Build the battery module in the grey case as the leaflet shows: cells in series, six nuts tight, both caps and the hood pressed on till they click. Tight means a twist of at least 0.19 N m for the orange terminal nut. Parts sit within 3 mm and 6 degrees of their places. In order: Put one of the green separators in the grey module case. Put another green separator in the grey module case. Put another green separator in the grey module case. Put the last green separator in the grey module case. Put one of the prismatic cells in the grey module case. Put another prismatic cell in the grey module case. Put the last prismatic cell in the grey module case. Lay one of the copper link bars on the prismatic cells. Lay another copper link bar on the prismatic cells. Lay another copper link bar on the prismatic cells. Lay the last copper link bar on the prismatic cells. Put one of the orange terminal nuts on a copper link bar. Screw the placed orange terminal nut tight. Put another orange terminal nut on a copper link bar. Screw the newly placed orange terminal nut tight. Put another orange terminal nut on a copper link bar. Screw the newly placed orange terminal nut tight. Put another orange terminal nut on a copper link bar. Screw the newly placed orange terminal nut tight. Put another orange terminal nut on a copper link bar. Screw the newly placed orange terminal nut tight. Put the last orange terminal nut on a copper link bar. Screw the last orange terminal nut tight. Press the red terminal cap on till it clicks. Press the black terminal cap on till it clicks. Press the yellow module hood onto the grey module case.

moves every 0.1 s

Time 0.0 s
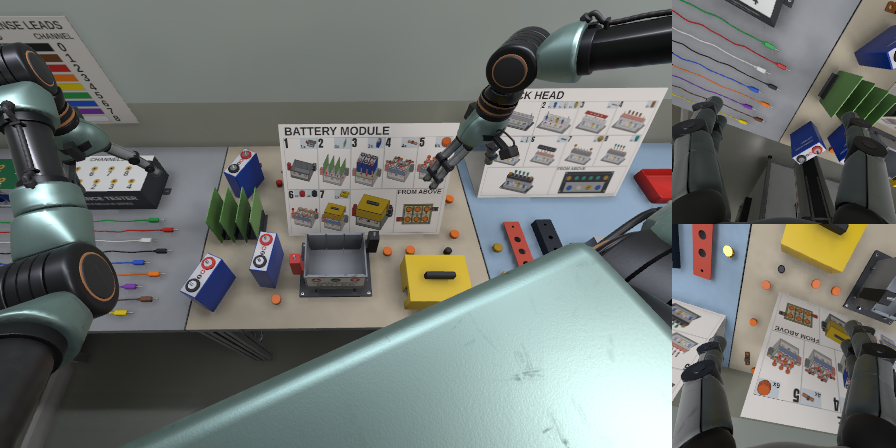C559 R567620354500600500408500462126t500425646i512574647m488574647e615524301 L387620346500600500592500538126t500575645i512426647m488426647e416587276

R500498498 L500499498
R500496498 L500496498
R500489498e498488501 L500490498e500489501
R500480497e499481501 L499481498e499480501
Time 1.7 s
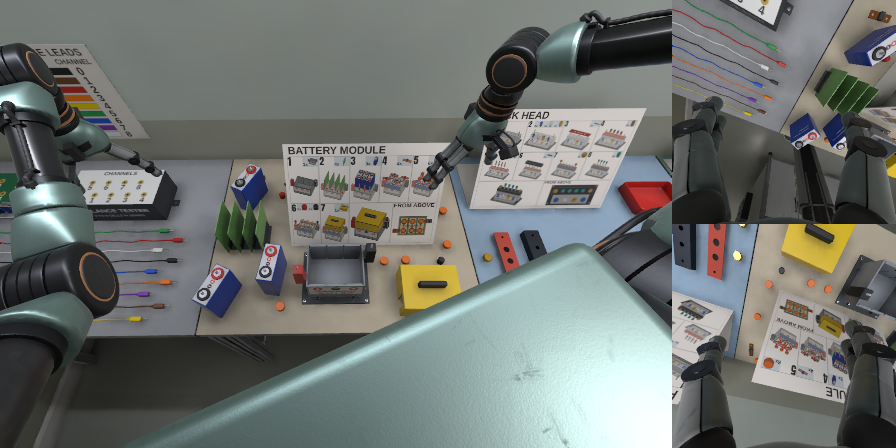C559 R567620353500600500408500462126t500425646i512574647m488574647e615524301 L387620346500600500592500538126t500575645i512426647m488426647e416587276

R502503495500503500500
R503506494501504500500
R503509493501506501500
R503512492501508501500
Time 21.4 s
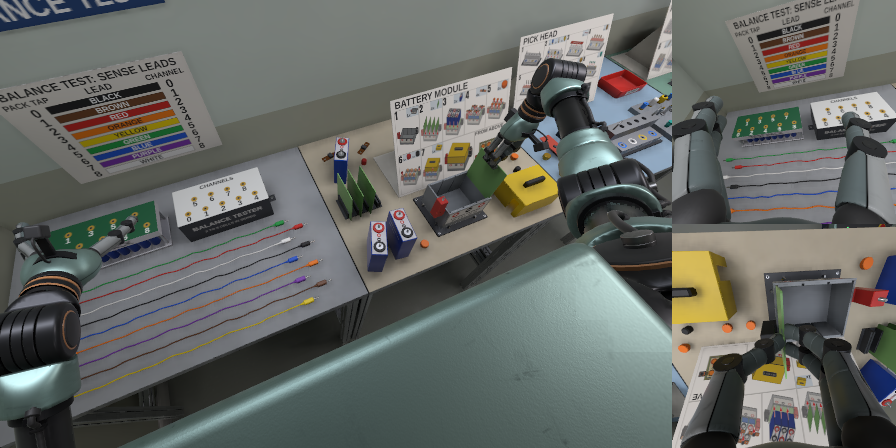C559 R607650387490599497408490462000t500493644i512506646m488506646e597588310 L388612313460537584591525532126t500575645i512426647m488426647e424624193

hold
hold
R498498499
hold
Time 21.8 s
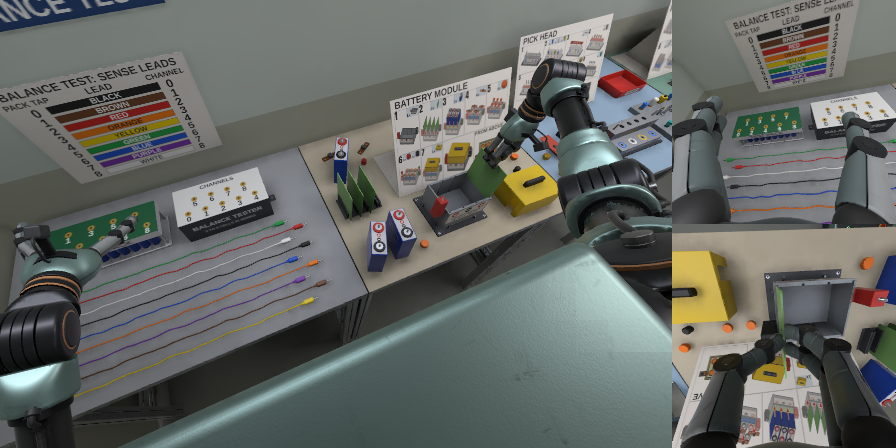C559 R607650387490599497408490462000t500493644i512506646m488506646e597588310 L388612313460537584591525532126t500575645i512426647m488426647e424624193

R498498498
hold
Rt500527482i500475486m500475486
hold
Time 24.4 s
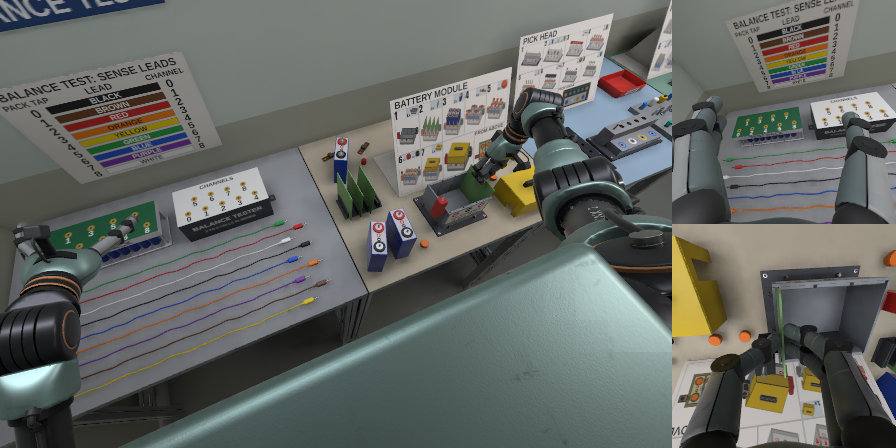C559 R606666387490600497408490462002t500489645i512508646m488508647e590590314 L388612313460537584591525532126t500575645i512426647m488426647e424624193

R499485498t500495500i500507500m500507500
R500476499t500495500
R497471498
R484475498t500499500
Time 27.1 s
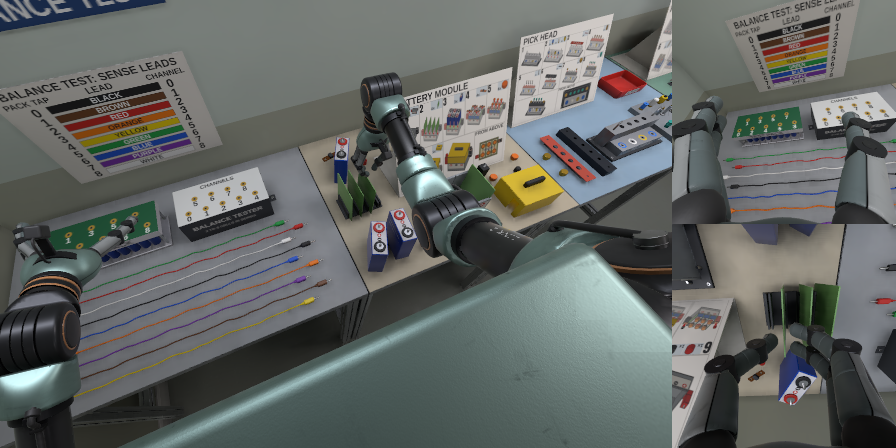C559 R524657387500600500408500461013t500485645i512514647m488514647e547607311 L389612313460537584591525532126t500575645i512426647m488426647e425624193

hold
R501499499
hold
hold
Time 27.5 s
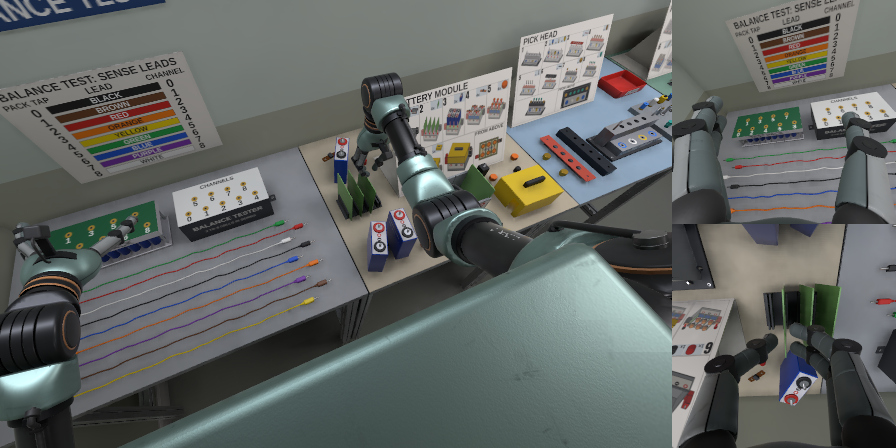C559 R524657387500600500408500461013t500485645i512514647m488514647e547607311 L389612313460537584591525532126t500575645i512426647m488426647e425624193

R500504499
R501510499
R501516498
R501518498
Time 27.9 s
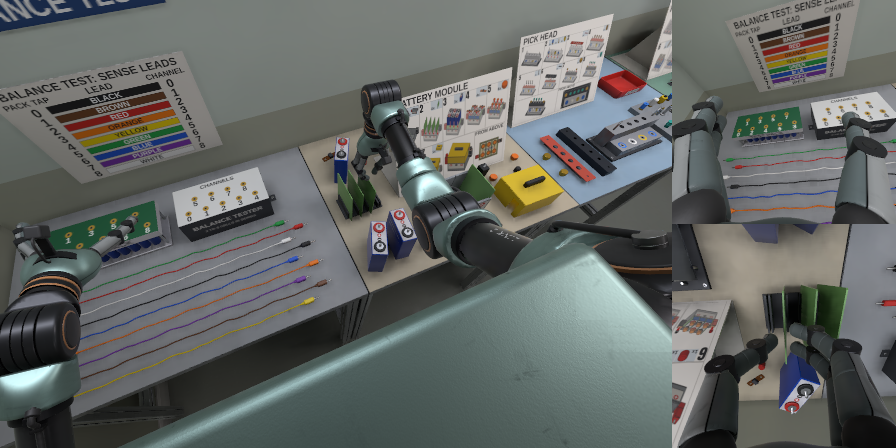C559 R524662387500600500408500461013t500485645i512514647m488514647e547607311 L389612313460537584591525532126t500575645i512426647m488426647e425624193

R500518499
R500515499t500503501i500496500m500495500
R500512499t500504501i500495500
R500508499t500504500i500495500m500495500
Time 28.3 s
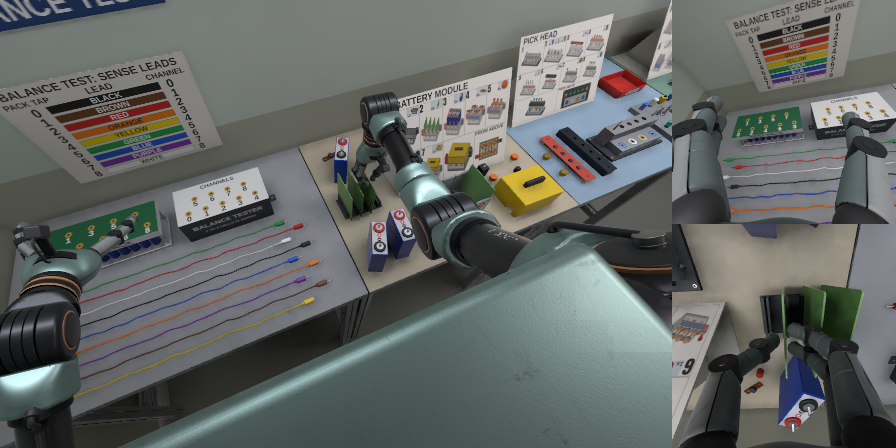C559 R524668387500600500408500461006t500487646i512511647m488511647e546607311 L389612313460537584591525532126t500575645i512426647m488426647e425624193

Rt500506500i500495500m500494500
Rt500506500i500495500m500495500
Rt500505500i500495500m500495500
Rt500506497i500495498m500495498
Rt500518489i500486492m500485492
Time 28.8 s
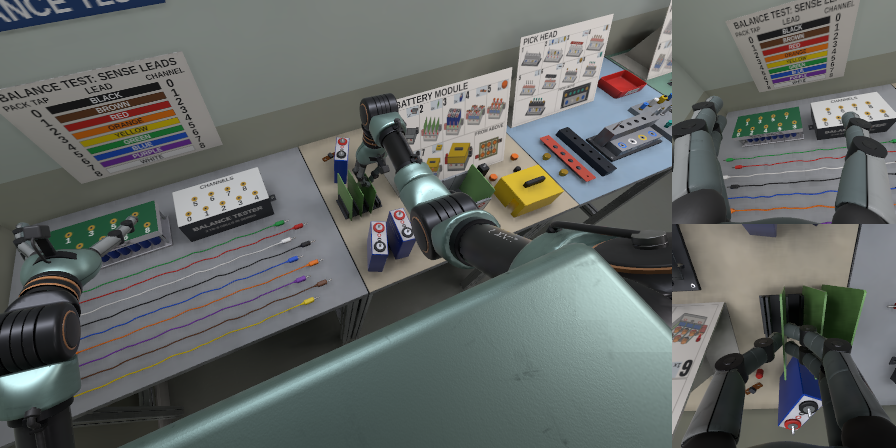C559 R524669387500600500408500461000t500491646i512507647m488507648e546607311 L389612313460537584591525532126t500575645i512426647m488426647e425624193

R501500499t500528481i500478487m500477486
Rt500530479i500477486m500476485
Ri500476487m500475486
R501497499
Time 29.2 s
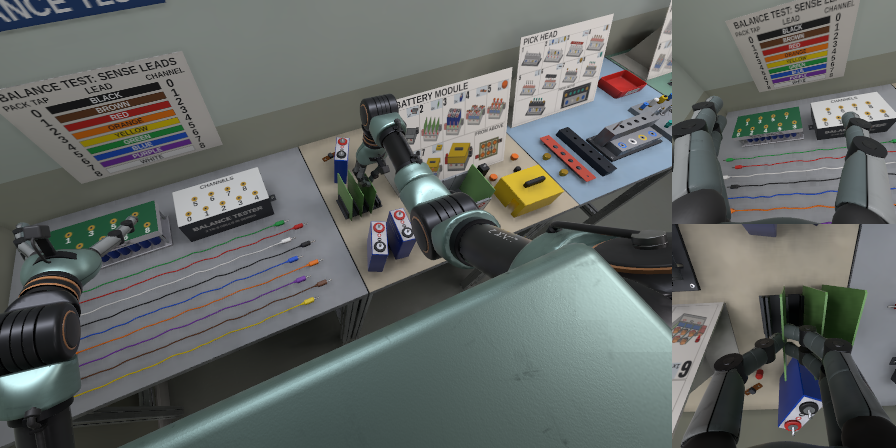C559 R524669387500600500408500461000t500493645i512506646m488506646e546607310 L389612313460537584591525532126t500575645i512426647m488426647e425624193

R501492499
R500484499
R500476499
R501469499
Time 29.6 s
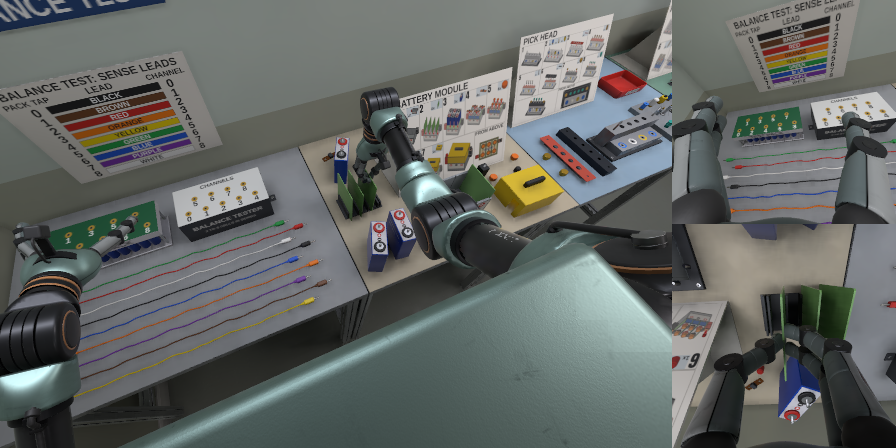C559 R524663387500600500408500461000t500493645i512506646m488506646e547607310 L389612313460537584591525532126t500575645i512426647m488426647e425624193

R501463499
R502458499
R506453498503500501500
R513449497507500502500
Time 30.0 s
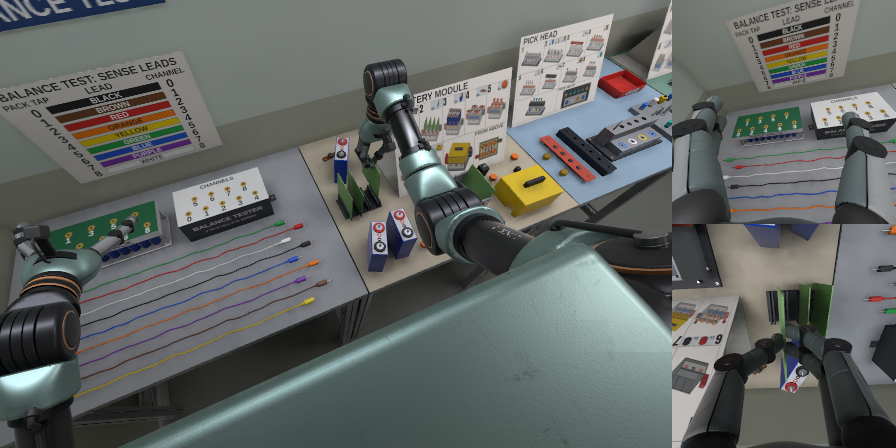C559 R525647387499600502408500461000t500494644i512506646m488506646e549606312 L389612313460537584591525532126t500575645i512426647m488426647e425624193

R525449496512501503500
R537454495515501503500
R548469494
R556484495501500500500
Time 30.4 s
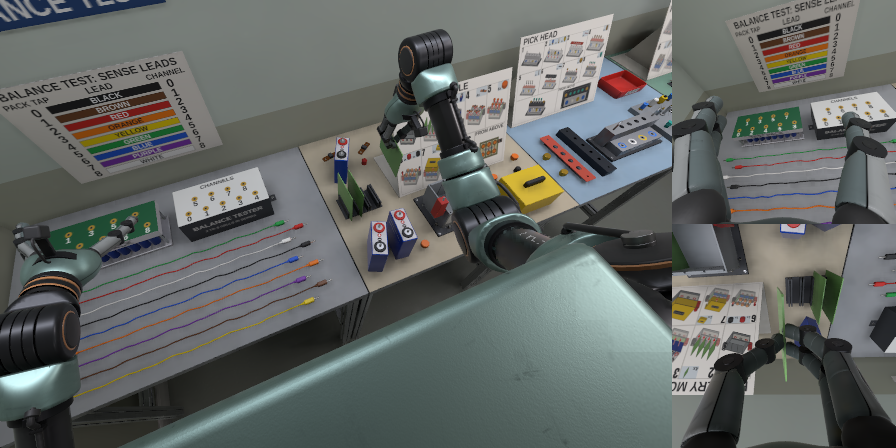C559 R539629386496598519407504462000t500494644i512506646m488506646e567608309 L389612313460537584591525532126t500575645i512426647m488426647e425624193

R560498497493500499500
R562507498488500500500
R559513498486499501500
R558515497488499501500
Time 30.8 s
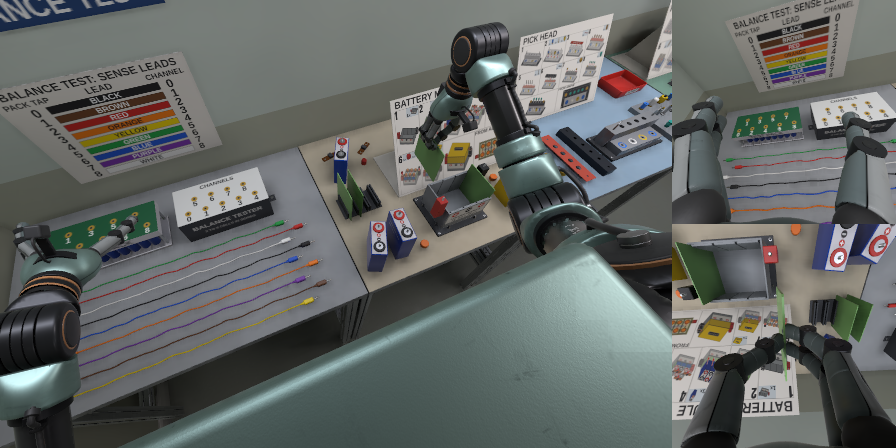C559 R563631385496600505408498462000t500494644i512506646m488506646e586599309 L388612313460537584591525532126t500575645i512426647m488426647e424624193

R559517495492500502500t500528482i500476486m500475485
R558519494
R553518494499500501500
R544517495500500501500
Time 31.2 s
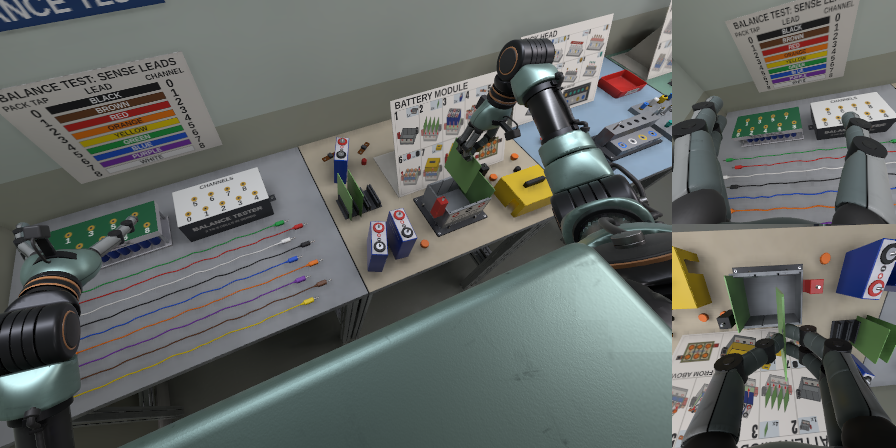C559 R587639383493600497408493462000t500494644i512506646m488506646e598592306 L388612313460537584591525532126t500575645i512426647m488426647e424624193

R531515497
R520513497
R508507498
hold
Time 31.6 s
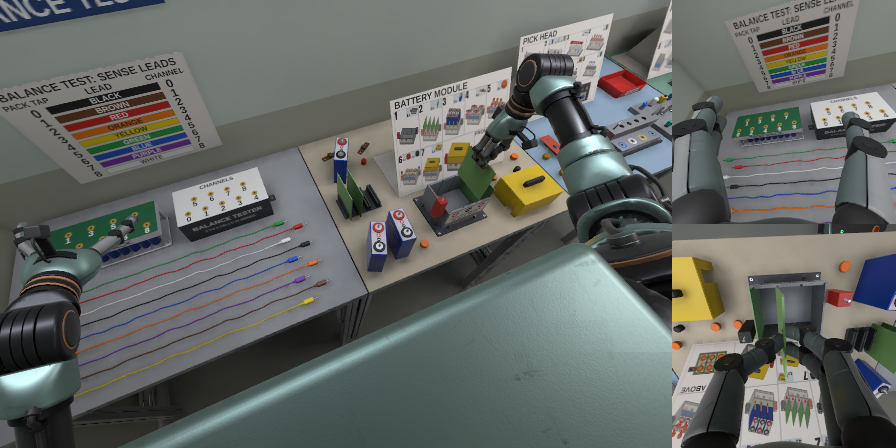C559 R597645382493600497408492462000t500494644i512506646m488506646e601590304 L388612313460537584591525532126t500575645i512426647m488426647e424624193

hold
R500498498
hold
hold
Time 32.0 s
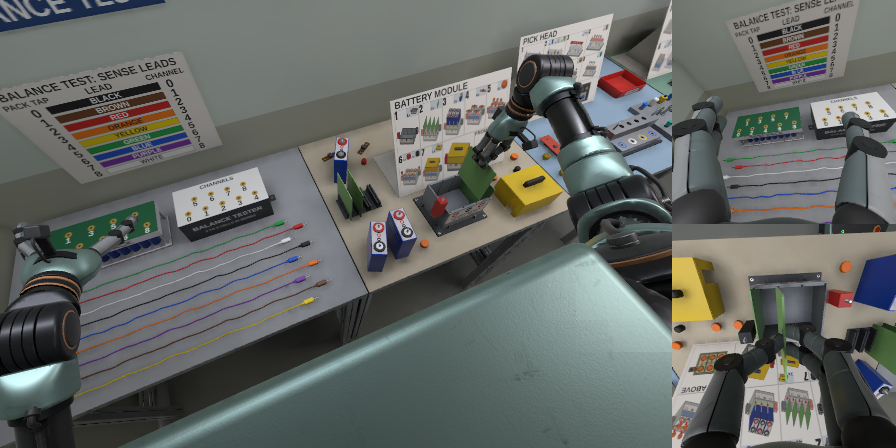C559 R597645382493600497408492462000t500494644i512506646m488506646e601590304 L388612313460537584591525532126t500575645i512426647m488426647e424624193

hold
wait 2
R499500498499500502500
R499501498499499504500
R500502499
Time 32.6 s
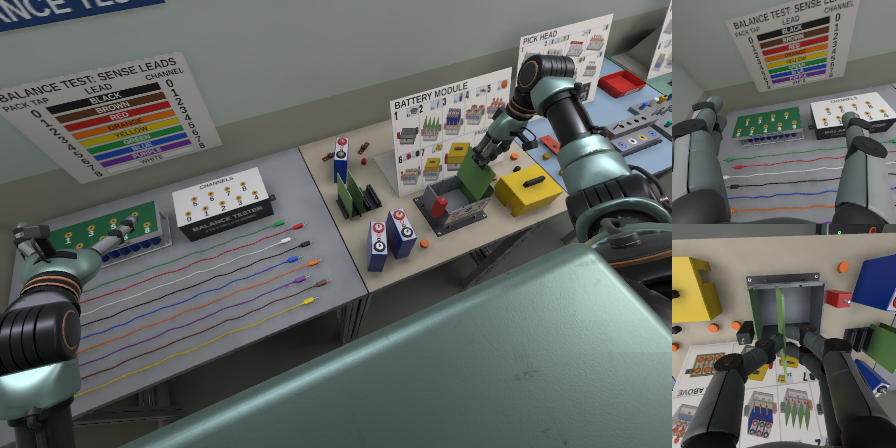C559 R597645382490599496408489462000t500494644i512506646m488506646e601590305 L388612313460537584591525532126t500575645i512426647m488426647e424624193

R500503499
R499504499500500501500
R499504498
R500504498500500500500
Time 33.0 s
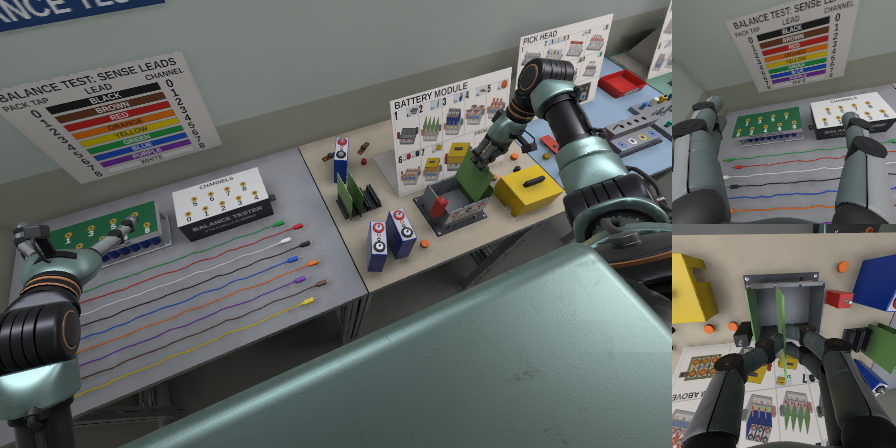C559 R597647382488599496409488461000t500494644i512506646m488506646e600591305 L388612313460537584591525532126t500575645i512426647m488426647e424624193

R500504498
R500502499
hold
R499499498
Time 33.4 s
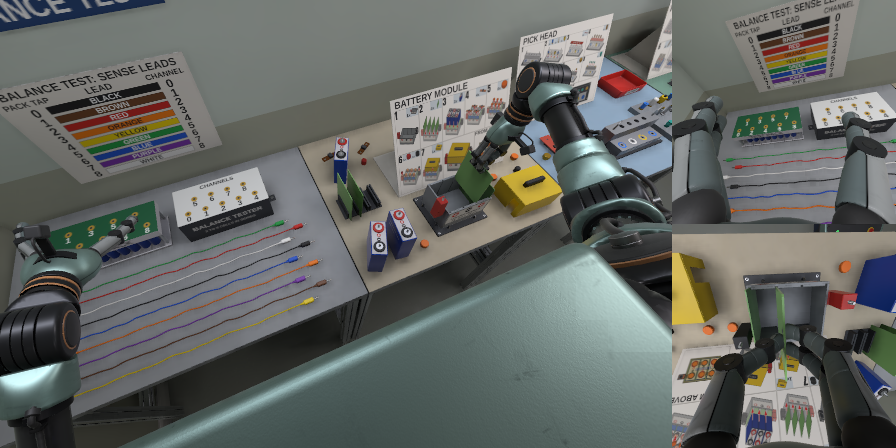C559 R597649382489599496409488461000t500494644i512506646m488506646e600591305 L388612313460537584591525532126t500575645i512426647m488426647e424624193

hold
hold
R500504499
R500510498
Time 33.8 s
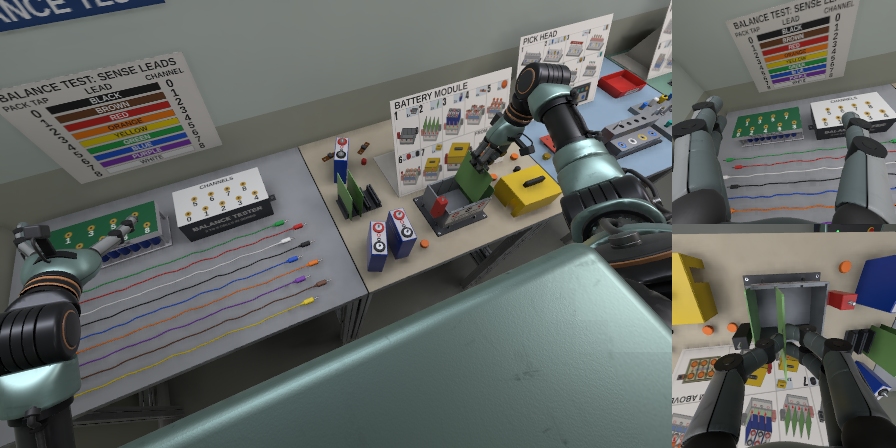C559 R597650382489599496409488461000t500494644i512506646m488506646e599592305 L388612313460537584591525532126t500575645i512426647m488426647e424624193

R499518498
R499523499
R499526499
R499525499t500527482i500475485m500474484
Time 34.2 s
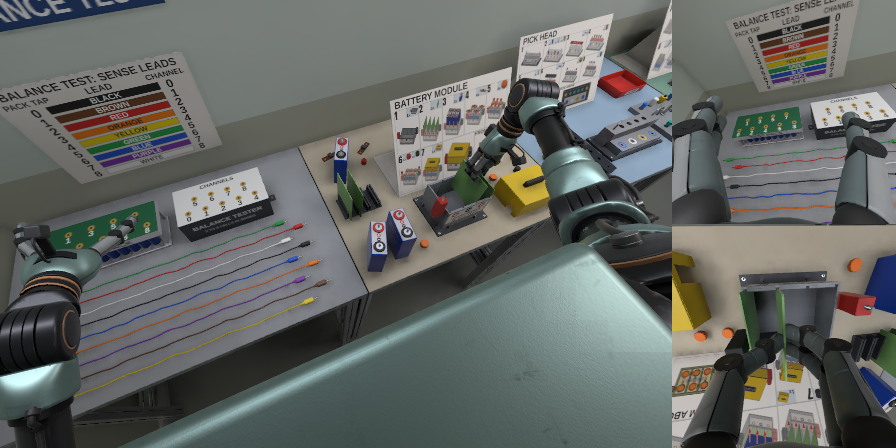C559 R597659382488599495409488461000t500494644i512506646m488506646e596594306 L388612313460537584591525532126t500575645i512426647m488426647e424624193

R500519498
R500513498
R500507498
R499504499
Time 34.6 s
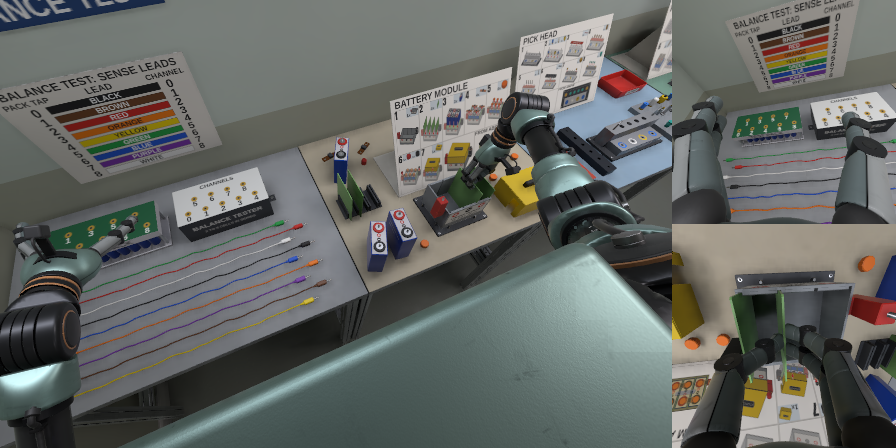C559 R597666382489599496409488461000t500494644i512506646m488506646e593596306 L388612313460537584591525532126t500575645i512426647m488426647e424624193

R499502499
hold
R500499498
R500499498
hold
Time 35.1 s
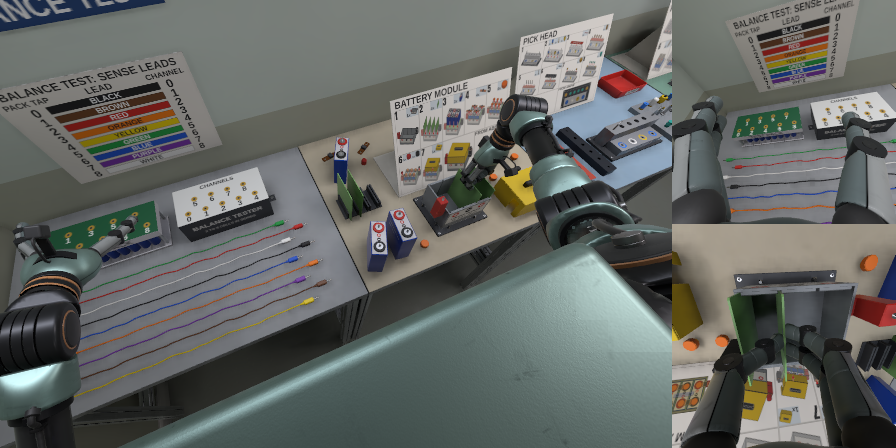C559 R597667382489599496409488461000t500494644i512506646m488506646e593596307 L388612313460537584591525532126t500575645i512426647m488426647e424624193

hold
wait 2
R498498498
hold
hold
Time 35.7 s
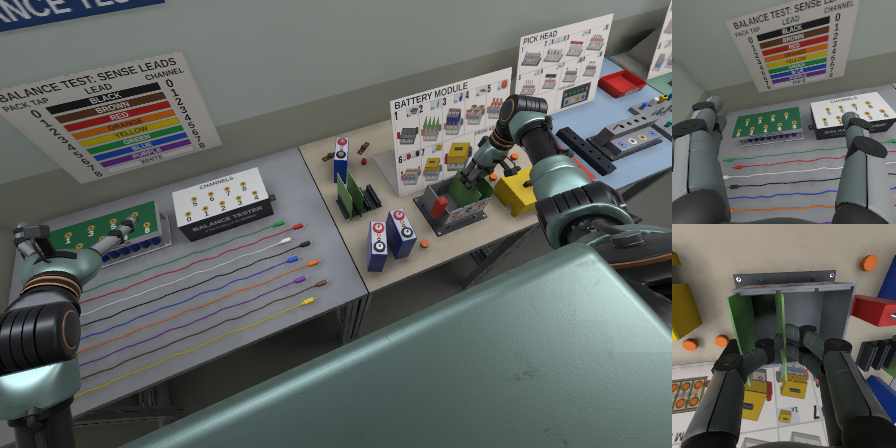C559 R597667382489599496409488461000t500493644i512506646m488506646e593596306 L388612313460537584591525532126t500575645i512426647m488426647e424624193

hold
Rt500515493i500487494m500486493
R498498498t500499500i500499500m500499500
Rt500499500i500501500m500501500
R498497498t500498500i500503500m500503500
R499492499t500498499i500504499m500504499
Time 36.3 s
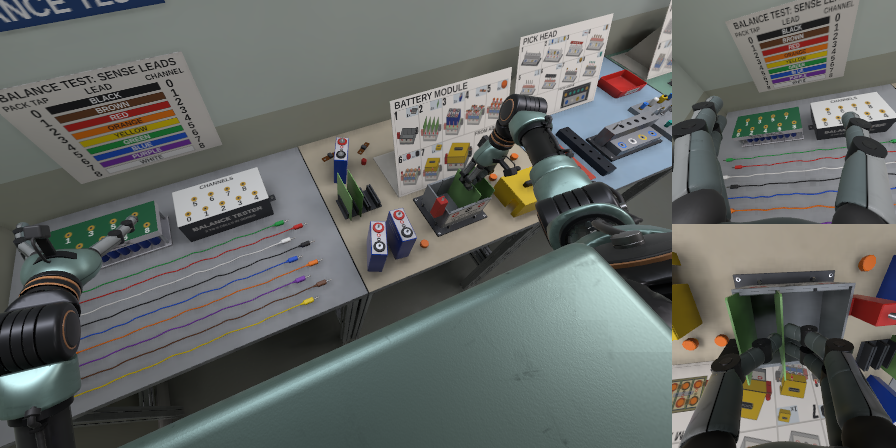C559 R596667382489599496409488461002t500489645i512508646m488508647e593596306 L388612313460537584591525532126t500575645i512426647m488426647e424624193

R499486499t500495500i500506500m500507500
R499477498t500494499
R497472498t500496500
R485474498500500499500i500502500
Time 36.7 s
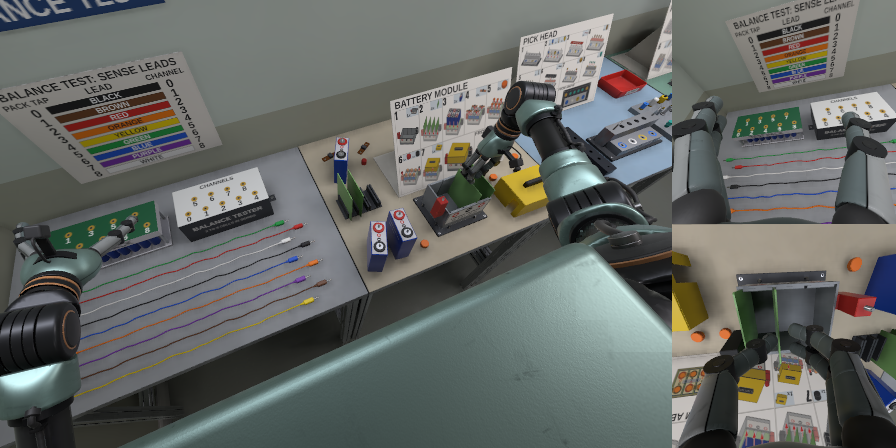C559 R595658382489599496409488461012t500484645i512513646m488514647e596595305 L388612313460537584591525532126t500575645i512426647m488426647e424624193

R470481499t500500501
R455489499501500498500i500501500
R446494499501500498500
R441498499501500498500
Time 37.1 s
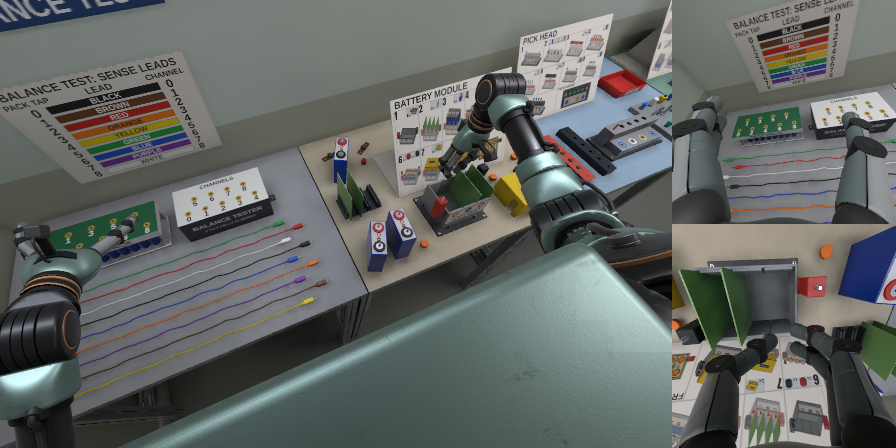C559 R577654382492600497408491461013t500484646i512514646m488514647e591599305 L388612313460537584591525532126t500575645i512426647m488426647e424624193

R441499499501500498500
R441500499501500498500
R442501499501500498500
R442502499501500498500
